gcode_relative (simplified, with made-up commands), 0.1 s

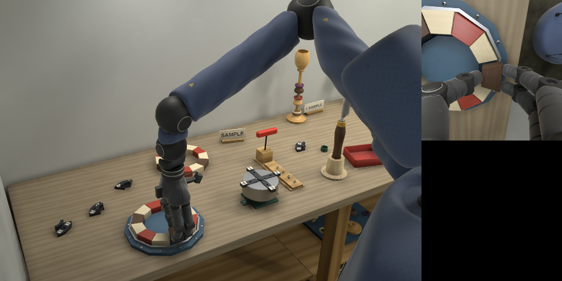R 682 -146 886, 0 0 -100, -93 36 0, 29, tips 0 -26 176, 15 25 178, -15 25 178. Base. Camera -27 530 1717, 57 -66 -49, -76 -65 0

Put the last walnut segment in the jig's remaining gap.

G91 G1 X2.6 Y-1.0 Z-3.9 A0.0 B0.0 C0.0 S14.1
